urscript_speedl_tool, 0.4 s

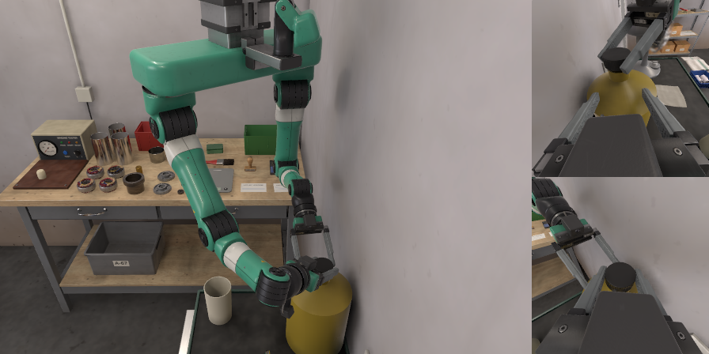R 154 717 688, 56 47 69, 78 0 -63, 51. L 143 761 738, 13 41 -90, -99 0 -14, 80. Base. Camera 1002, 0 54 84, 100 -1 0

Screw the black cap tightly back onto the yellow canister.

speedl(in_tool([-0.001, -0.002, 0.001, 0.00, 0.00, 0.00]), a=5) # right
rq_move(123) # right
speedl(in_tool([-0.029, -0.001, 0.014, 0.00, 0.00, 0.00]), a=5) # left
rq_move(0) # left
set_base([0.000, 0.000, 0.000])
